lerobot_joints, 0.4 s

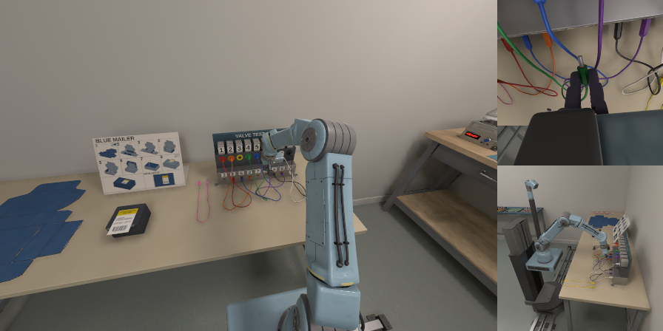R joints 17 39 21 88 -29 47 -9, 673 -30 138, 26 3 -96, 10 -99 -1, 11. Torso joints 470. Base. Camera 26 170 671, 78 -14 -61, -17 -99 0
{"j1.pos": 17.1, "j2.pos": 39.0, "j3.pos": 21.2, "j4.pos": 88.0, "j5.pos": -29.0, "j6.pos": 47.2, "j7.pos": -8.9, "grip.pos": 16, "t1.pos": 470.0, "forward.pos": 0.0, "left.pos": 0.0, "turn_left.pos": 0.0}

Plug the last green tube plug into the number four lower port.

{"j1.pos": 14.4, "j2.pos": 46.7, "j3.pos": 16.0, "j4.pos": 87.6, "j5.pos": -28.8, "j6.pos": 37.7, "j7.pos": 0.4, "grip.pos": 0, "t1.pos": 470.1, "forward.pos": 0.2, "left.pos": 0.0, "turn_left.pos": 0.0}
